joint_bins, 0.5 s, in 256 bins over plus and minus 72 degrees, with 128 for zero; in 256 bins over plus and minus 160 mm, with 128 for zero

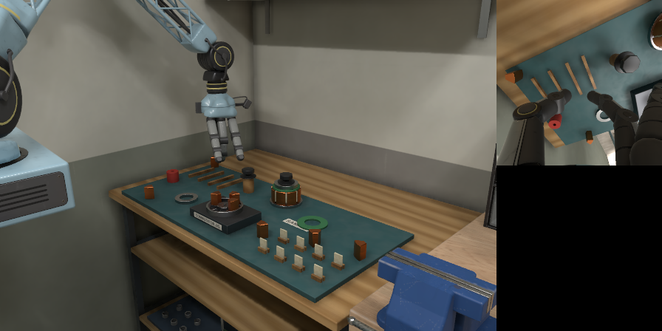R joints -45 49 -35 97 33 47 108, 707 233 110, -3 -5 -100, -39 -92 6, 28, tips 0 -26 176, 30 125 157, 0 25 179, -30 125 157. Torso joints 588. Camera -25 -826 497, 59 74 -32, 78 -63 -3

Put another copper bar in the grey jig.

125 144 128 96 128 143 149 47 128 128 128 128 128 128 128 128 128 128 128 128 128
